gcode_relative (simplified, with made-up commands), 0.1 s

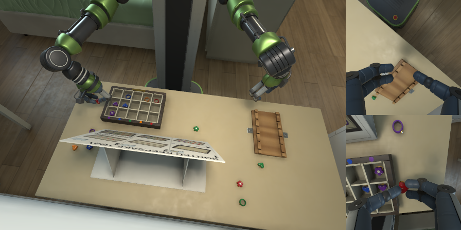R 404 -278 52, -1 -2 -100, -3 -100 2, 7, tips 0 -13 130, 12 12 131, -12 11 131. L 322 379 110, 0 0 -100, -54 84 0, 36, tips 0 27 130, 12 -26 131, -12 -26 131. Base. Camera 797 56 730, -48 -3 -88, -11 99 3

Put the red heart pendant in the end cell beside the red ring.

T1 G91 G1 X0.5 Y1.6 Z0.0 A0.1 B-0.5 C-9.7 S0.0
